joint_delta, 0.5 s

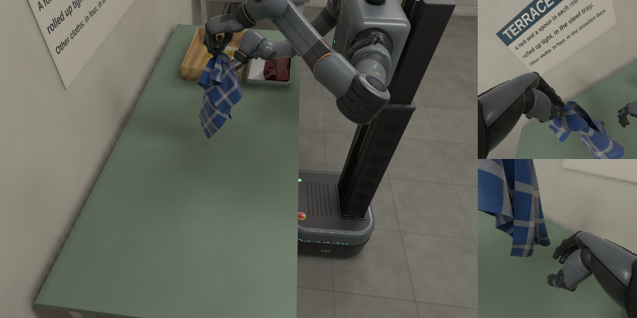R joints 25 22 -44 117 19 -69 55, 521 67 144, -3 43 -90, 96 25 9, 34, tips 17 22 124, 26 72 124, 6 72 124, -13 40 66. L joints 52 95 -26 137 72 -71 66, 529 209 416, 21 -9 -97, -98 0 -22, 0, tips 17 -37 125, 24 -51 125, 6 -49 126, -14 -43 56. Torso joints 667. Base. Camera 391 1151 963, 5 -68 -73, -100 -8 1

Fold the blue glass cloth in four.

R500500500500500500500501t500500500i500500500m500500500r500500500 L500500500500500500500501t503476491i499513494m500511494r500500501 B500500500
